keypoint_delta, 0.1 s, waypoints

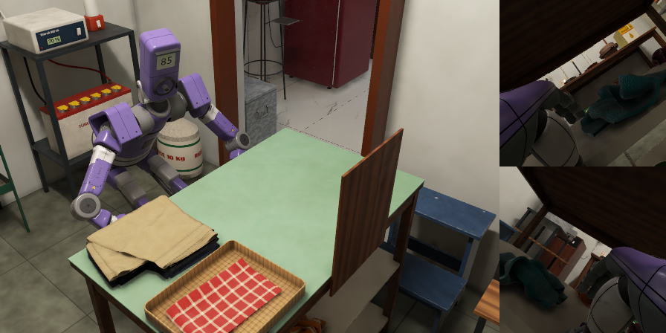R -177 1288 1342, 67 70 -24, 66 -71 -24, 50, tips 15 14 124, 21 79 125, 4 79 125, -12 80 122. L 4 1333 1518, 40 71 -58, -40 71 59, 83, tips 15 2 125, 21 -96 126, 4 -96 126, -12 -96 122. Base. Camera 1766, -1 54 84, 100 2 0

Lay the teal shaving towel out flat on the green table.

R493508540503499492504489488t500500500i500499500m500500500r500500500 L498513501491512517506500498t500509498i500492499m500491499r500491500 B500500500
